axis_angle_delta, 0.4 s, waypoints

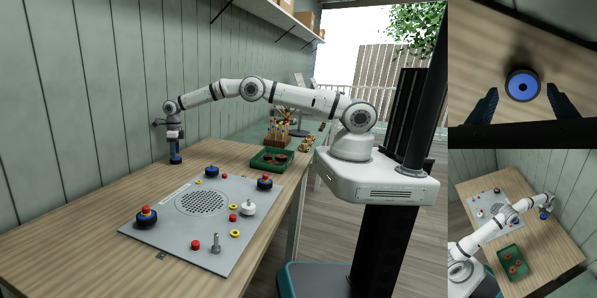R 790 -179 39, -1 -1 -100, 0 -100 1, 70. Base. Camera 525 928 448, 3 -95 -32, -100 -3 2

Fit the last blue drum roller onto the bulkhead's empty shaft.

position: 0.0 -0.1 -2.8; rotation: 0.00 -0.42 -0.91 0.3
base: 0.0 0.0 0.0
